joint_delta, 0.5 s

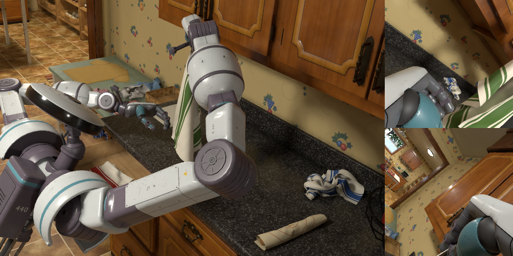R joints -4 133 86 104 119 -36 -2, 633 4 1478, 51 45 -74, 24 75 62, 0, tips 14 55 152, 30 59 154, 6 68 156. L joints -42 96 80 133 127 -14 48, 590 144 1106, -8 -97 -22, -100 9 0, 37, tips 21 -29 153, 30 -86 154, 5 -86 154. Torso joints 302. Base. Camera -305 -1171 1957, 55 68 -47, 79 -60 6

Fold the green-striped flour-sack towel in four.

R538501461511449507570500t511532485i498480490m501485493 L505502495499486503515500t500500500i500500500 B500500500
